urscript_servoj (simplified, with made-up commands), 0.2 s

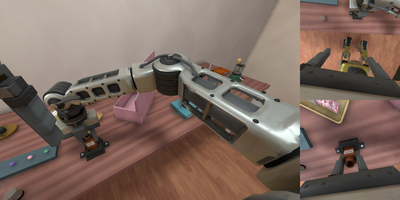R joints 94 -8 -103 71 -82 79 -112, 419 111 71, 0 0 -100, 18 -98 0, 31. L joints 136 43 -90 126 -44 96 -95, 249 128 317, 0 0 -100, 0 -100 0, 110. Torso joints 363. Base. Camera 121 -29 448, 74 -26 -62, -33 -94 0
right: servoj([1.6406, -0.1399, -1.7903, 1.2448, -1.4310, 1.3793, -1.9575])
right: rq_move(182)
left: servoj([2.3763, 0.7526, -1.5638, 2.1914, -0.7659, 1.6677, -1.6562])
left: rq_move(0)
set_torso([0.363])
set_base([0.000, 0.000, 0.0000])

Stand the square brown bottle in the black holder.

right: servoj([1.6177, -0.1446, -1.8068, 1.2378, -1.4481, 1.3609, -1.9556])
right: rq_move(205)
set_base([0.000, 0.000, -0.0001])
